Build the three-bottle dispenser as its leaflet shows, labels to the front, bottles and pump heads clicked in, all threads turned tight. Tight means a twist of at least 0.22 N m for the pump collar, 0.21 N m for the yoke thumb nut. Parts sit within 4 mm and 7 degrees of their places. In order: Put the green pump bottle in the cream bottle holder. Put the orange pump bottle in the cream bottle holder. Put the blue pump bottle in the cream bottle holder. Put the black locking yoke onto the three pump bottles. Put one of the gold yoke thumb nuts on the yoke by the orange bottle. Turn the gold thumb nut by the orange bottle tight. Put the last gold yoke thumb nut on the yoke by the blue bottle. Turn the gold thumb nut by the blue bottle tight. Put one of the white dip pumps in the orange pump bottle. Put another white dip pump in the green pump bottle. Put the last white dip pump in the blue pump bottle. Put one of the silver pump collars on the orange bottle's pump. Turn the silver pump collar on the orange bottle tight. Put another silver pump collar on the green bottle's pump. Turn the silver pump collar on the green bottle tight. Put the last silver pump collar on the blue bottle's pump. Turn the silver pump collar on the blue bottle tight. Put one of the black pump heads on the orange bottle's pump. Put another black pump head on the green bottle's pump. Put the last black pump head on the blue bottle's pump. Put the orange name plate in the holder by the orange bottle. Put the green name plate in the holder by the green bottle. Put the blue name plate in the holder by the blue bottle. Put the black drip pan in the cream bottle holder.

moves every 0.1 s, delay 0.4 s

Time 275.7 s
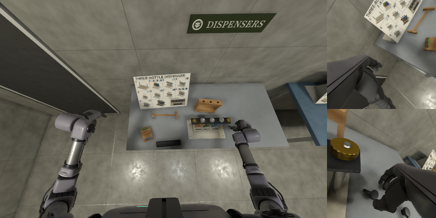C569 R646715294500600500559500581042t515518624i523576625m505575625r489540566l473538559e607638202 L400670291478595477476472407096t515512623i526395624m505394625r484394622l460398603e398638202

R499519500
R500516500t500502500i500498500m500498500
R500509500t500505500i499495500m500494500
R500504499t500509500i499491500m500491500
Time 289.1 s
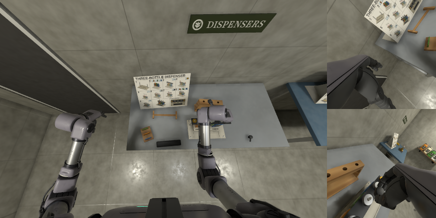C569 R591673302500600501598500521019t515529624i522564626m505563626r488543556l472540551e557652220 L400670291478595477476472407096t515512623i526395624m505394625r484394622l460398603e399638202

hold
R500502501t503526490
R499505501499500500500t504528490i499485495m500486494
R499506501t504529489i499484495
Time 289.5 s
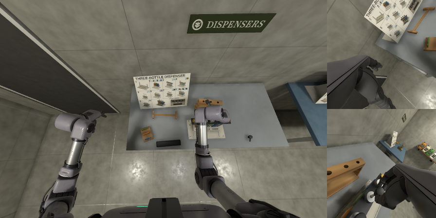C569 R590675302500600500598500519020t515529624i522564626m505563625r488543556l472540551e554652220 L400670291478595477476472407096t515512623i526395624m505394625r484394622l460398603e398638202

R500506501t504530488i499484494m500485493
R500505500
R500505500
R500505499
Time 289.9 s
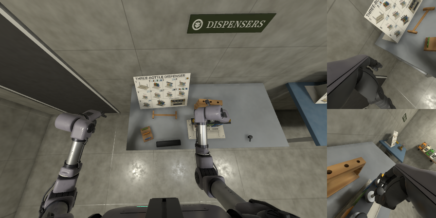C569 R590676302500600499598500519019t515529624i522564626m505563625r488543556l472540551e554652220 L400670291478595477476472407096t515512623i526395624m505394625r484394622l460398603e398638202

R500506499
R499507498t504531487i499483494
R499509498t504532487
R499510498m500485493
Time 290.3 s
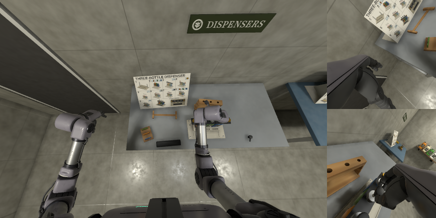C569 R590678303500600499598500519019t515529624i522564625m505563625r488543556l472540551e554652220 L400670291478595477476472407096t515512623i526395624m505394625r484394622l460398603e398638202

R498512497m500484493
R498515495
R498517495
R497517495t504534486i499483494
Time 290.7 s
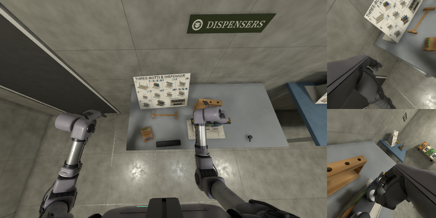C569 R590680302500600500598500519019t515529624i522564625m505563625r488543556l472540551e554652219 L400670291478595477476472407096t515512623i526395624m505394625r484394622l460398603e398638202

R497516494t504535485i499482494m500484493
R498510496t505537483i498481493m500483492
R498503498
R499500500
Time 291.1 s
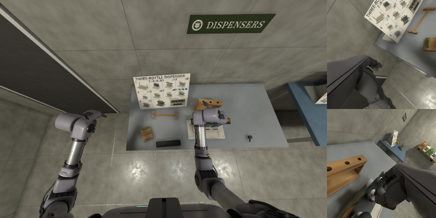C569 R590681302501600501598499519019t515529624i522563625m505562624r488543556l472540551e554652218 L400670291478595477476472407096t515512623i526395624m505394625r484394622l460398603e398638202

R500499501
R500498501t504535485i498481493m500483492
Rt504534486i499482494m500484493
Rt504532487i499483494
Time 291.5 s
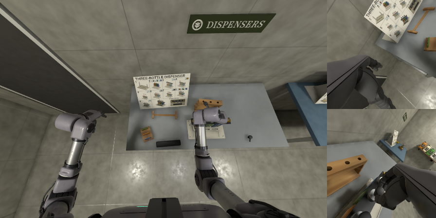C569 R590681302500600500598500519019t515529624i522563625m505563624r488543556l472540551e554652218 L400670291478595477476472407096t515512623i526395624m505394625r484394622l460398603e398638202

Rt504531488i499484494m500485493
Rt503529489
Rt503528490i499485495m500486494
Rt503524492i499487496m500488495
Rt501511497i500495498m500495498
Rt500500499i500501500m500501500
Rt500499500
hold
Rt500499500i500501500m500500499
Rt500499500i500502500m500502500
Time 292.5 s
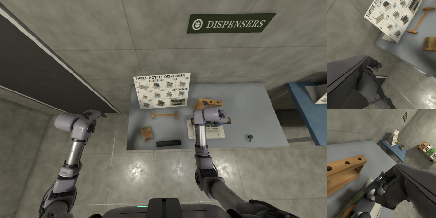C569 R590681302500600499598500519020t515529624i522564625m505563625r488543556l472540551e554652219 L400670291478595477476472407096t515512623i526395624m505394625r484394622l460398603e398638202

Rt500495500i501506500m500506500r500499502l500499502
Rm500508500r500498506l500499504
Rm500504500r500497506l501498505
Rt500499500r500498507l500499505
Rr500499505l500499504
